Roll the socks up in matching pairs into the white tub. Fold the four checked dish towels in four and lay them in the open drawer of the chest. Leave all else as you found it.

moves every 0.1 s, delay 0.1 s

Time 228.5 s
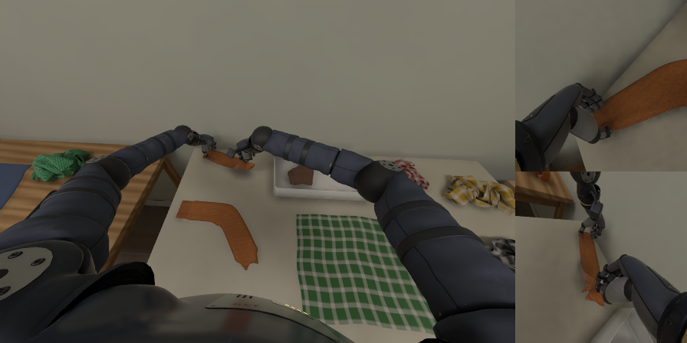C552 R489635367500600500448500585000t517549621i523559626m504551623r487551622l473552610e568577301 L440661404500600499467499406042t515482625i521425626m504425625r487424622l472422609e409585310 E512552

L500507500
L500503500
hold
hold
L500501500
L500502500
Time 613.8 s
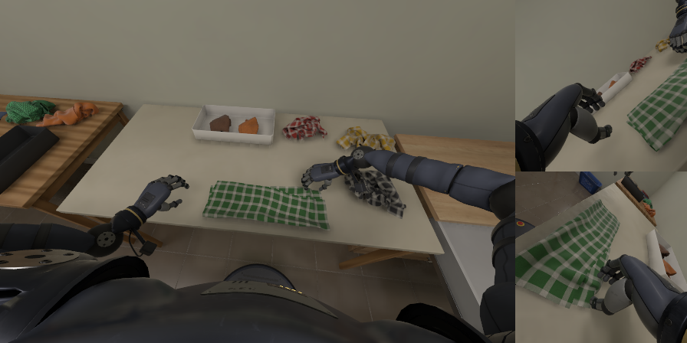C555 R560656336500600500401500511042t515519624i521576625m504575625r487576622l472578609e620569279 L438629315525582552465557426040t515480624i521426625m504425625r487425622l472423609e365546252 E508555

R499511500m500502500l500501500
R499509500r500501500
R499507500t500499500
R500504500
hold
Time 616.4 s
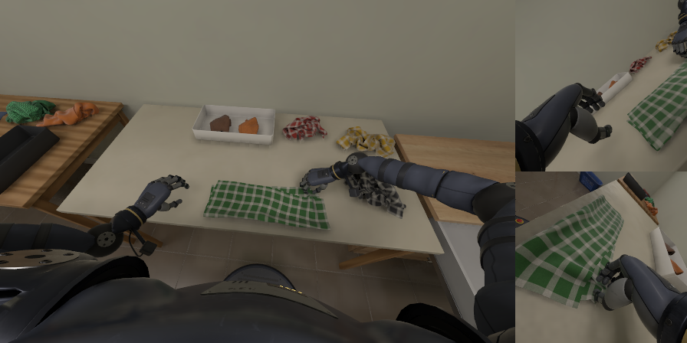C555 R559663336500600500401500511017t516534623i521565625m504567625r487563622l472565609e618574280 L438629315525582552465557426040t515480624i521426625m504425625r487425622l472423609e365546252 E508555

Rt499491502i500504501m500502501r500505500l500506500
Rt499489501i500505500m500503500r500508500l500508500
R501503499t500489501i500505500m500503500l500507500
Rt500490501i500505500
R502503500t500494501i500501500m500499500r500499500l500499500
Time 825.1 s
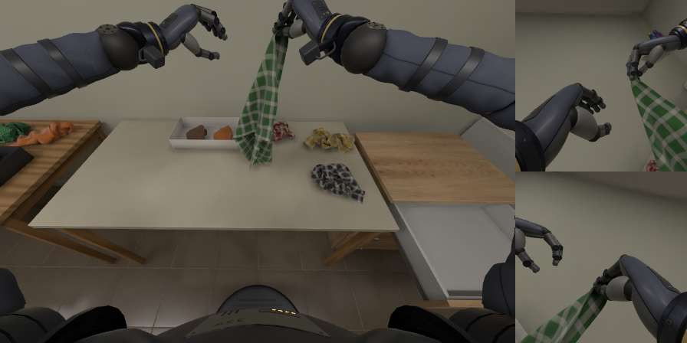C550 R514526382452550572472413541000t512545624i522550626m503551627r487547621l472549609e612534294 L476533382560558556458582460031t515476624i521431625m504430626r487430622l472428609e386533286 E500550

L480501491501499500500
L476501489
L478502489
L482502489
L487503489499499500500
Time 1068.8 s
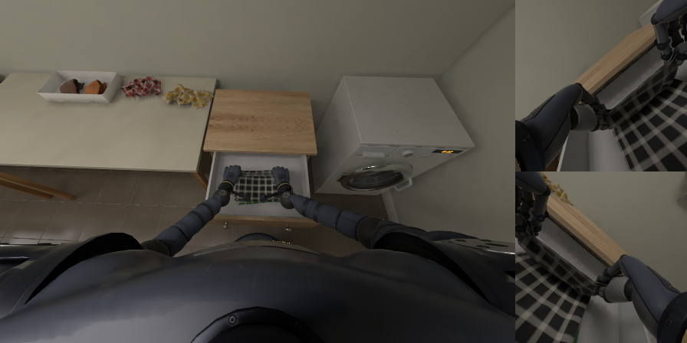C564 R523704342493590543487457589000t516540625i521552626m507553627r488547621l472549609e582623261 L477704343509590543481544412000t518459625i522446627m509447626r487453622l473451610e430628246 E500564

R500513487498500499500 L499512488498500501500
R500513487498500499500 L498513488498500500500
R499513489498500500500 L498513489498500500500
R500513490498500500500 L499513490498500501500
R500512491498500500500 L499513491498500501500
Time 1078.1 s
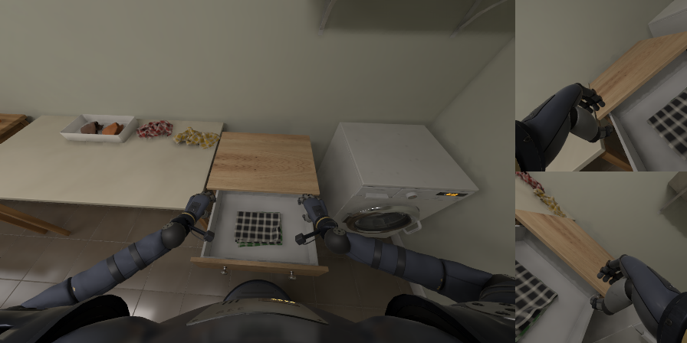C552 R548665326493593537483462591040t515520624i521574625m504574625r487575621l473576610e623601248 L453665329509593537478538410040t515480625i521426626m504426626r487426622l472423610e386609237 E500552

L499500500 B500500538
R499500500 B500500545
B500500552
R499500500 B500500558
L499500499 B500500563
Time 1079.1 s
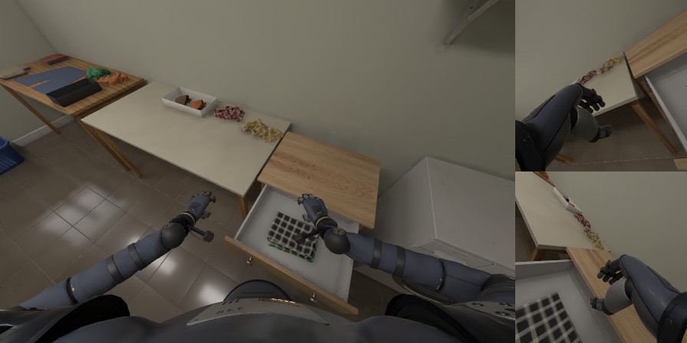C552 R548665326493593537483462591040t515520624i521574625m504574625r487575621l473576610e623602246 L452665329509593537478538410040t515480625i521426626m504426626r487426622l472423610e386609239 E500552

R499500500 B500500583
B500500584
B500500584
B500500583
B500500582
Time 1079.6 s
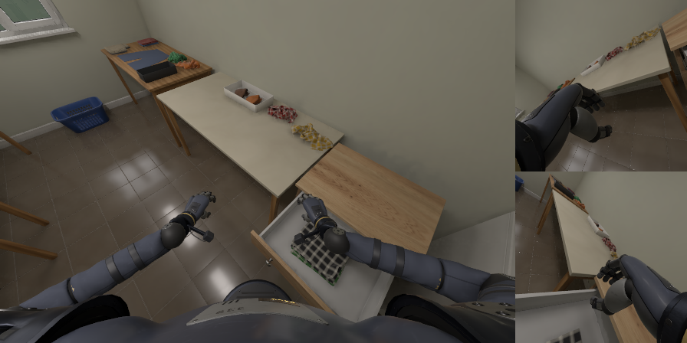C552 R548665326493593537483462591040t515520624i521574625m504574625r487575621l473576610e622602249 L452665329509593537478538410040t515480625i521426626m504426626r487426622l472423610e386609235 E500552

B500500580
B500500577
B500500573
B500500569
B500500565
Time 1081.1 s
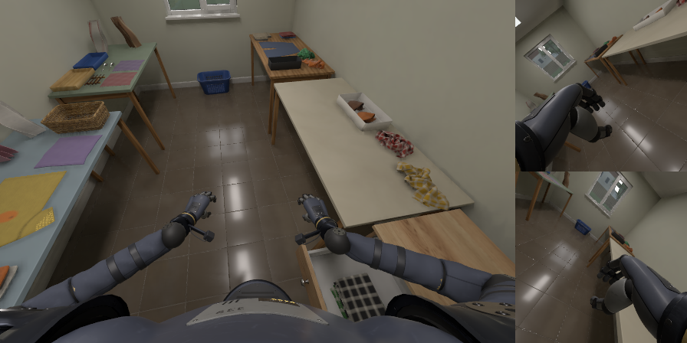C552 R548665326493593537483462591040t515520624i521574625m504574625r487575621l473576610e623602249 L453665329509593537478538410040t515480625i521426626m504426626r487426622l472423610e386609236 E500552

B513500499
B521500499
R499501503 B529500499
B537500500
B543500500
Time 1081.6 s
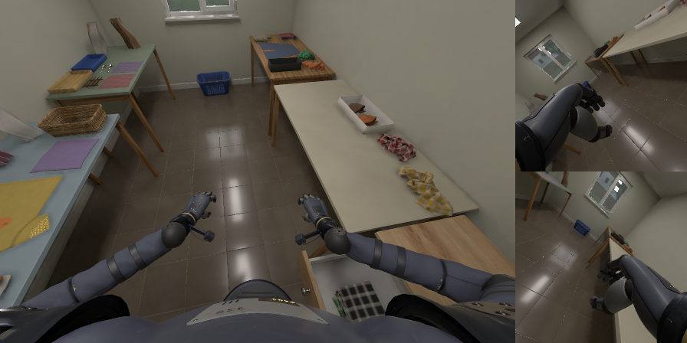C552 R548665327493593537483462591040t515520624i521574625m504574625r487575621l473576610e623602250 L453665329509593537478538410040t515480625i521426626m504426626r487426622l472423610e386609236 E500552

B549500500
B555500499
L500500501 B560500499
B563500499
B566500500
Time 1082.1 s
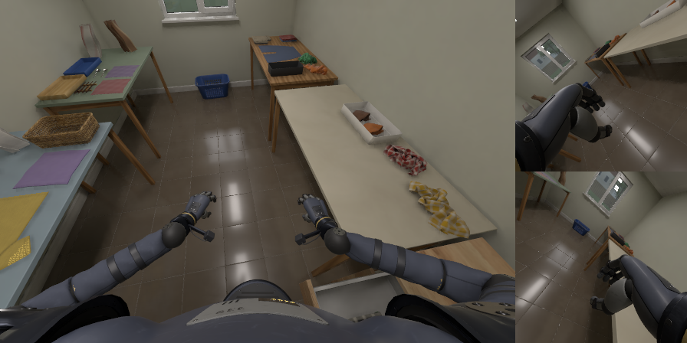C552 R548665326493593537483462591040t515520624i521574625m504574625r487575621l473576610e622602246 L453665329509593537478538410040t515480625i521426626m504426626r487426622l472423610e386609233 E500552

B569500500
B571500500
B572500499
B572500499
B570500499
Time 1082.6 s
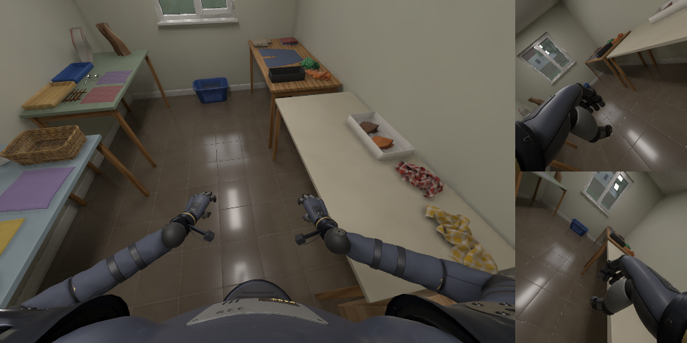C552 R548665326493593537483462591040t515520624i521574625m504574625r487575621l473576610e622602245 L453665329509593537478538410040t515480625i521426626m504426626r487426622l472423610e386609232 E500552

B568500500
B565500500
B561500500
B557500499
B552500499
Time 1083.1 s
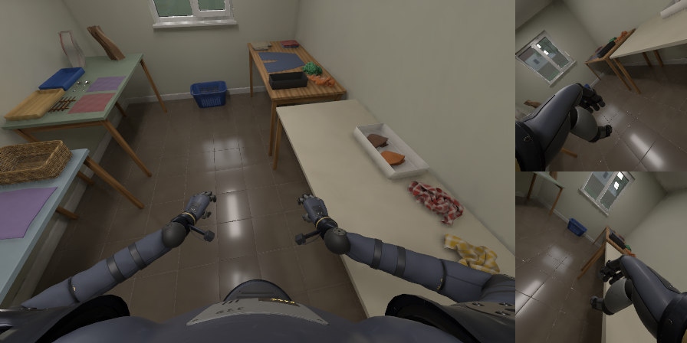C552 R548665326493593537483463591040t515520624i521574625m504574625r487575621l473576610e622601246 L453665329509593536478537410040t515480625i521426626m504426626r487426622l472423610e386609232 E500552

B546500500
B539500500
B532500500
B524500500
B516500500
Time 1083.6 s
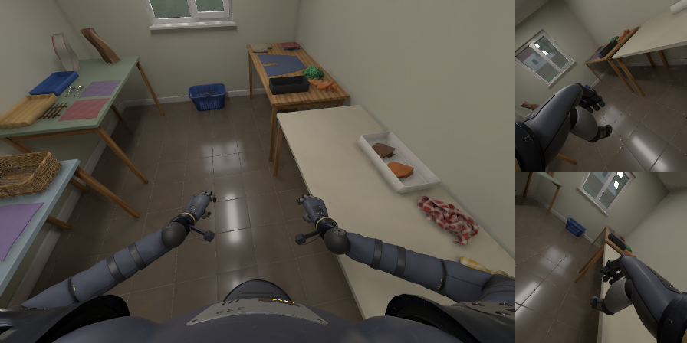C552 R548665326493593537483463591040t515520624i521574625m504574625r487575621l473576610e622601247 L453665329509593536478537410040t515480625i521426626m504426626r487426622l472423610e386609234 E500552

B509500500
B503500498
B502500493
B504500486
B506500478
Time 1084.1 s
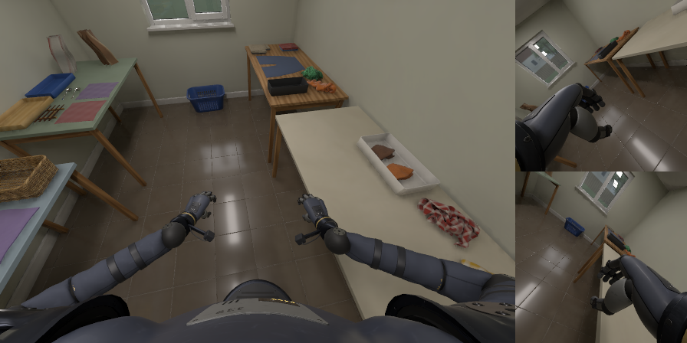C552 R548665327493593537483462591040t515520624i521574625m504574625r487575621l473576610e622602250 L453665329509593537478538410040t515480625i521426626m504426626r487426622l472423610e386609236 E500552

R501501502 B508500470
B511500462
L501500500 B513499456
R501500500 B515499450
L501500500 B517499444
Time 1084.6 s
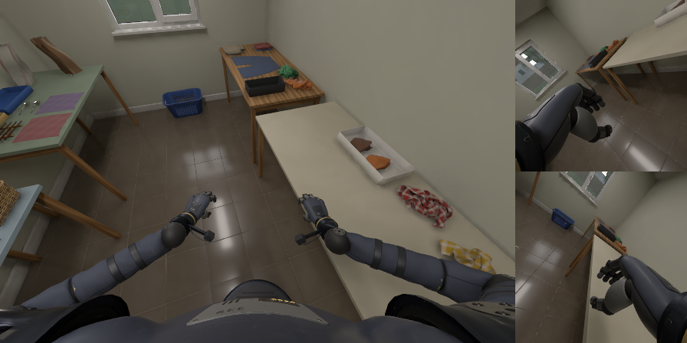C552 R548665326493593537483462591040t515520624i521574625m504574625r487575621l473576610e623601249 L453665329509593537478538410040t515480625i521426626m504426626r487426622l472423610e386609236 E500552

R501500500 L501500501 B518499439
R501500500500501500500 B520499434
B521499429
L501500500 B522498425
B523498421
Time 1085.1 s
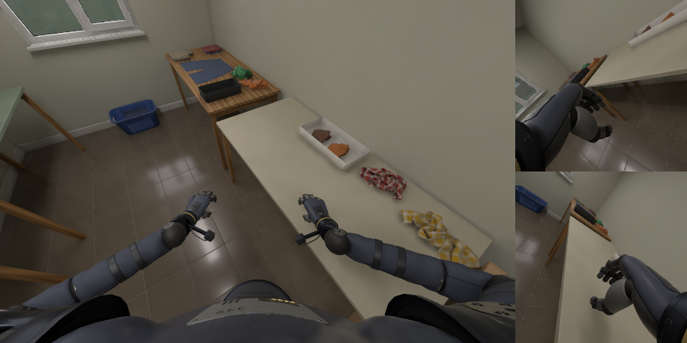C552 R549665326494593537484462591040t515520624i521574625m504574625r487575621l473576610e622601251 L453665329509593537478538410040t515480625i521426626m504426626r487426622l472423610e386609231 E500552

B524498420
B524498419
B525498418
B525498417
R501500500 B525498417
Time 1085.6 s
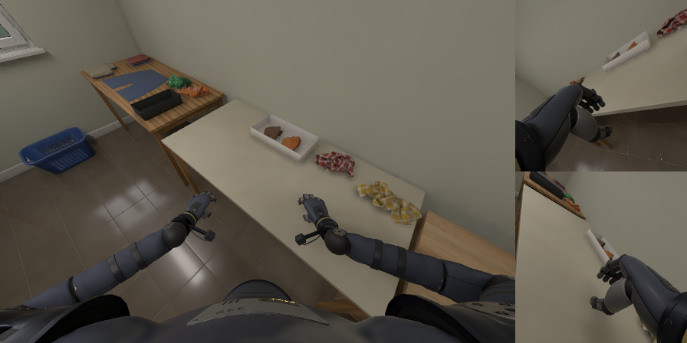C552 R549665326494593537484462591040t515520624i521574625m504574625r487575621l473576610e622601251 L453665329509593537478538410040t515480625i521426626m504426626r487426622l472423610e386609231 E500552

B524498418
B524498419
B523498422
B522498425
B521498429
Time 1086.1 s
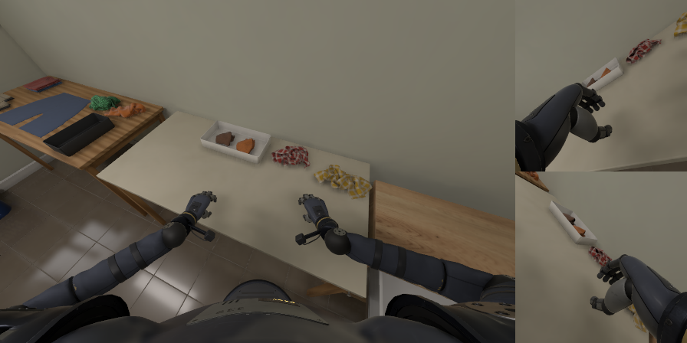C552 R549665326493593537484462591040t515520624i521574625m504574625r487575621l473576610e622601251 L453665329509593536478538410040t515480625i521426626m504426626r487426622l472423610e386609231 E500552

B520498433
B519499439
B517499444
R499500500 B515499449
B513499454
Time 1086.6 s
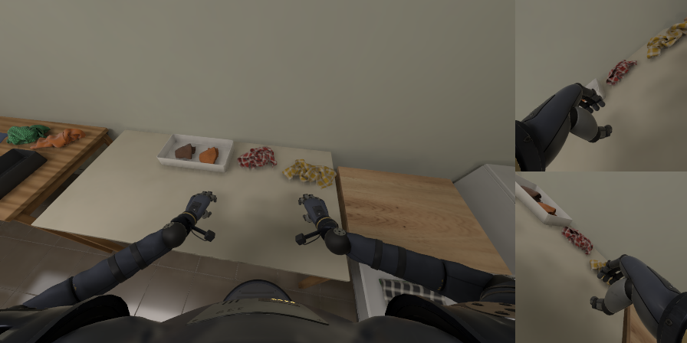C552 R549665326493593537484462591040t515520624i521574625m504574625r487575621l473576610e622601250 L453665329509593536478537410040t515480625i521426626m504426626r487426622l472423610e386609232 E500552

B511499462
L499499499 B509499469
B507499476
B505499483
R498500500500499500500 L499500499 B503499491
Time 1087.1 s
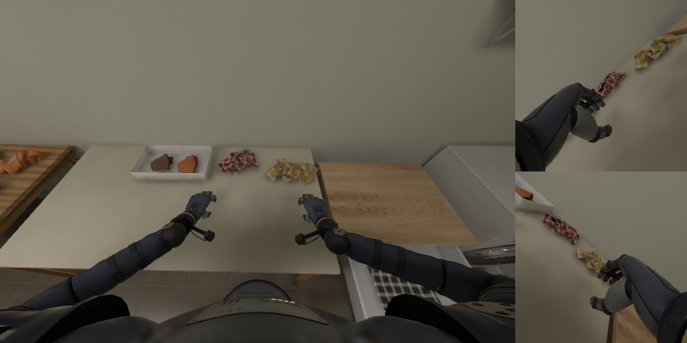C552 R548665326493593537484462591040t515520624i521574625m504574625r487575621l473576610e622602249 L453665329509593536478538410040t515480625i521426626m504426626r487426622l472423610e386609235 E500552

hold
R500499499
hold
hold
hold
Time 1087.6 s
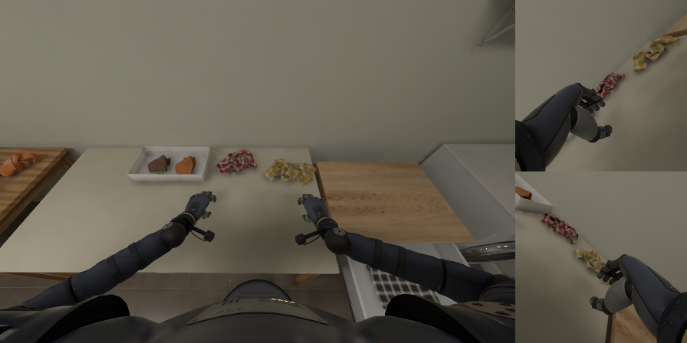C552 R548665326493593537483462591040t515520624i521574625m504574625r487575621l473576610e623601249 L453665329509593537478538410040t515480625i521426626m504426626r487426622l472423610e386609236 E500552

B500500500
R500499500 L500499500
Re502503501 Le497503501
Re504506501 Le495506503
Re504508502 Le494508503
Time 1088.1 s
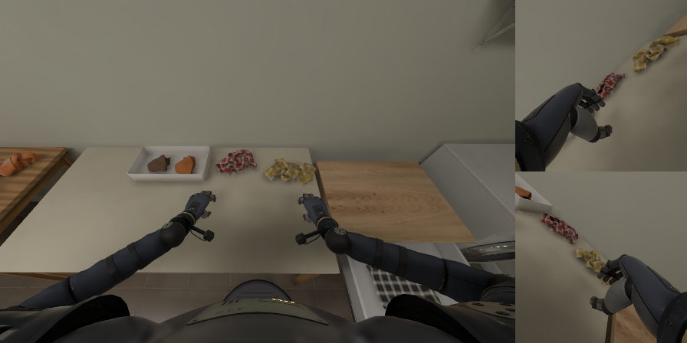C552 R548663326493593537483462591040t515520624i521574625m504574625r487575621l473576610e623600249 L453663329509593537478538410040t515480625i521426626m504426626r487426622l472423610e386608236 E500552

Re505508502 Le493508504
Re505510502 Le493510505
Re505511502 Le493511505
Re505511503 Le493511505
Re505511503 Le493511505
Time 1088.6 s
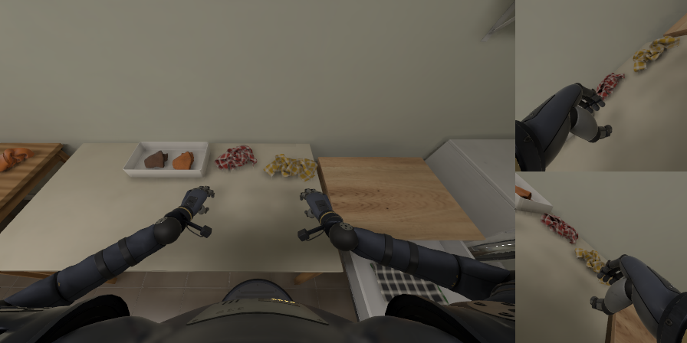C552 R548653326493593537483462591040t515520624i521574625m504574625r487575621l473576610e626596250 L453654329509593537478538410040t515480625i521426626m504426626r487426622l472423610e382603238 E500552

Re504511502 Le494510504
R500500500e503509502 L500500500e495509504
Re503507502 Le496507503
L500501500
Re501504500 Le499504501
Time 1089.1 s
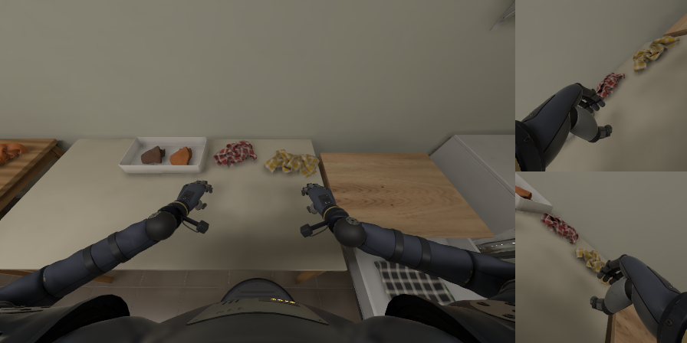C552 R548645326493593537483462591040t515520624i521574625m504574625r487575621l473576610e628593251 L453645329509593537478538410040t515480625i521426626m504426626r487426622l472423610e379600240 E500552

hold
hold
hold
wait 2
R499500502501500501500
R498497509503499502500
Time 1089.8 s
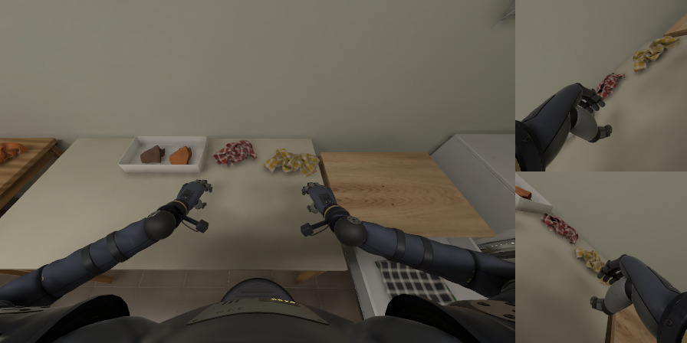C552 R548644326493593537483462591040t515520624i521574625m504574625r487575621l473576610e628593252 L453644329509593537478538410040t515480625i521426626m504426626r487426622l472423610e379600240 E500552

R496493519507499504500 L500500500
R493489528510498506500e496503508
R491486535513496507500e495503511
R489482540515493508500e494504513
R488480542515490508500e492505514
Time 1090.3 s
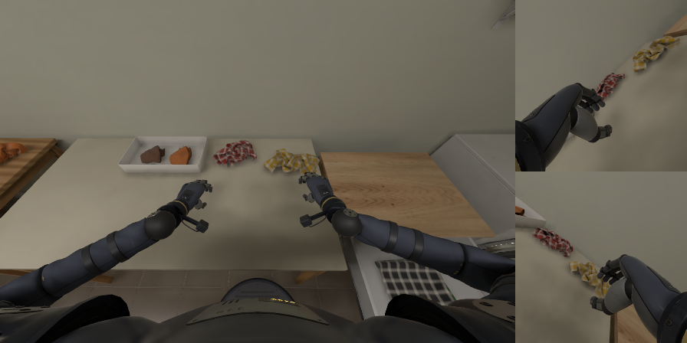C552 R544638341482584552483446582040t515520624i521574625m504574625r487575621l473576610e625595256 L453645329509593537478538410040t515480625i521426626m504426626r487426622l472423610e379600240 E500552

R486479543515488507500e491505517
R486481542513486505500e489505519
R486487539510484503500e488505520
R489494536506483499500e487503522
R494502534501483495500e486502523
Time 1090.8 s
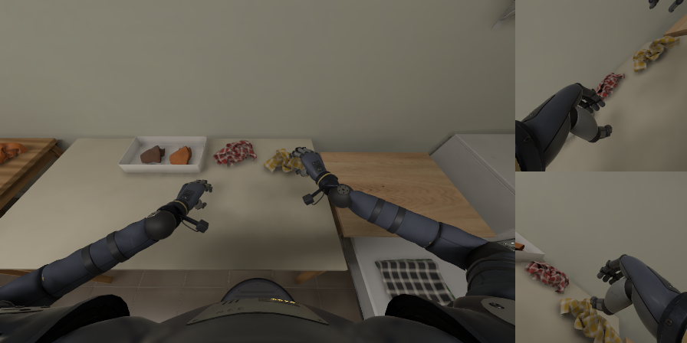C552 R537629361462569562473428564040t515520624i521574625m504574625r487575621l473576610e621597265 L453644329509593537478538410040t515480625i521426626m504426626r487426622l472423610e379600240 E500552

R501510533495485492500
R509518531490489489500e485499524
R517522528487493487500e486496524
R525525526484498485500e487494523
R531524524482502485500e487493522
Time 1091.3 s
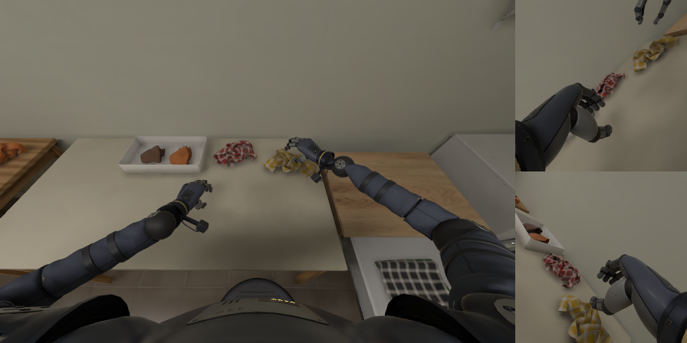C552 R539636378461581543447441561040t515520624i521574625m504574625r487575621l473576610e613597277 L453645329509593537478538410040t515480625i521426626m504426626r487426622l472423610e379600240 E500552

R535522520481506485500e487493521
R536519516482508486500e488493518
R535515512484509487500e490493515
R531510508487509489500e492494512
R525507505490508492500e494495509
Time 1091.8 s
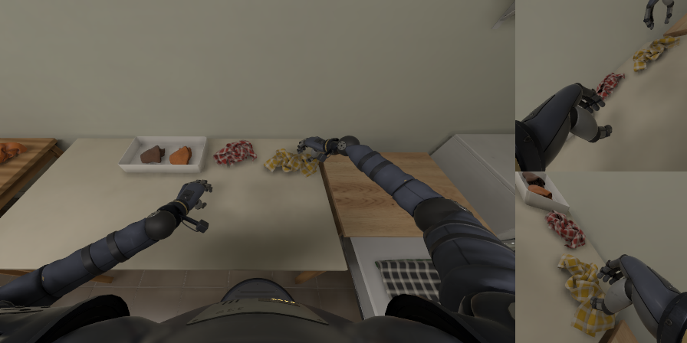C552 R558648387487598515444480580040t515520624i521574625m504574625r487575621l473576610e606593288 L453644329509593537478538410040t515480625i521426626m504426626r487426622l472423610e379600240 E500552

R517504503493506494500e495496506
R510502501496504496500
hold
hold
R500500500
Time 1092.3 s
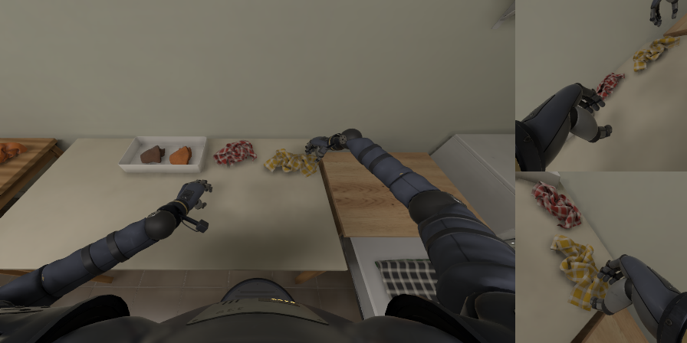C552 R566650388497600504451495587040t515520624i521574625m504574625r487575621l473576610e603592291 L453644329509593537478538410040t515480625i521426626m504426626r487426622l472423610e379600240 E500552

hold
hold
R499505500e500505500 L500505500e500505500
R499513500e500513500 L500513500e500513500
R500521500e499521500 L500521500e500520500
R500525500e499524500 L500525500e501523499
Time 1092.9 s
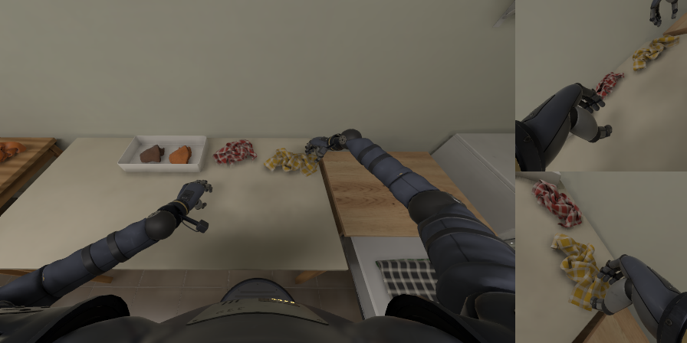C552 R566651388497600505451495587040t515520624i521574625m504574625r487575621l473576610e603592291 L453645329509593537478538410040t515480625i521426626m504426626r487426622l472423610e379600240 E500552

R500527500e498524500 L500526500e502524498
R500523500e499521500 L500522500e501522499
R500518500e501519500 L500518500e499519501
R500512500e503517500 L500512500e498516502
Re502509500
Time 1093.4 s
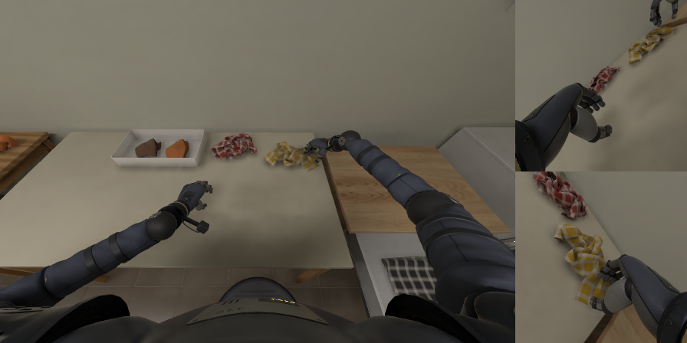C552 R566652388497600505451495587040t515520624i521574625m504574625r487575621l473576610e603592291 L453646329509593537478538410040t515480625i521426626m504426626r487426622l472423610e379601240 E500552

hold
hold
hold
hold
R498505501499499500500t500502500i500499500r500498500l499499500 L500501500
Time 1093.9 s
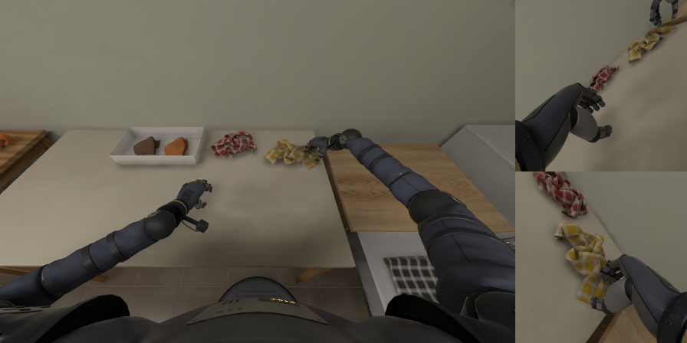C552 R566650388497600505451495587040t515520624i521574625m504574625r487575621l473576610e603592291 L453644329509593537478538410040t515480625i521426626m504426626r487426622l472423610e379600240 E500552

R497510503499497499500t501508499i500496499m500498499r500496500l499496500
R496514504498496499500t501504500i500498500m500499500
R496517504498496498500t501514497i500493499m500496499
R497518502499497499500t500499501i500499501m500498501
R499518501t500505499i500497500m500498500r500496500l500497500
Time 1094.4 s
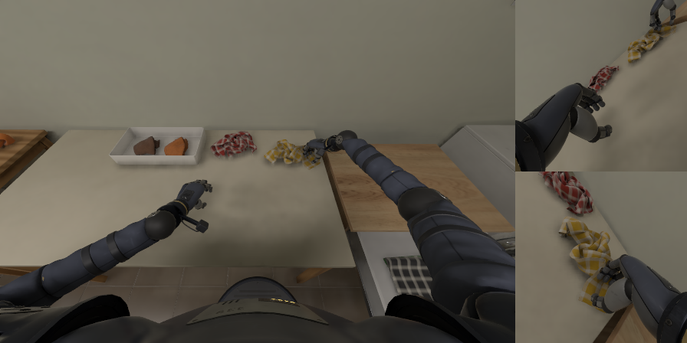C552 R564657390499600502446498584026t516529623i521569625m504572625r487571621l472573610e597594294 L453645329509593537478538410040t515480625i521426626m504426626r487426622l472423610e379600240 E500552

R501516500t501513496i500492498m500496499r500495500l500495500
R500512500t500496501i500501500m500499500r500500501l501500500
R500507500500500499500t499492502r500502500
Rm500501501r500503500
Ri500502500
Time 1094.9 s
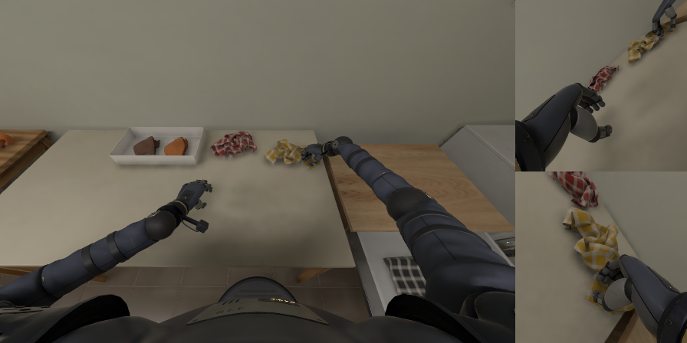C552 R564664390499600502445498584025t516529624i521568625m504570625r487569622l473571610e594595295 L453645329509593537478538410040t515480625i521426626m504426626r487426622l472423610e379600240 E500552

hold
hold
R501501500
R500502500
R500502500
R500503500
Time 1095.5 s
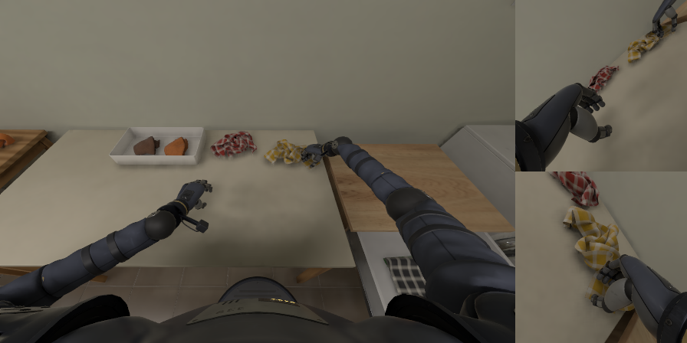C552 R564664390500600502445499584031t515524625i521570625m504570625r487570621l473572610e593596295 L453645329509593537478538410040t515480625i521426626m504426626r487426622l472423610e379600240 E500552

hold
R500503499
hold
Rt501502500m500498500r500499500l499499500
R501504500t501506499i500499500r500495500l499495500
Rt502515497i500494499m500497499
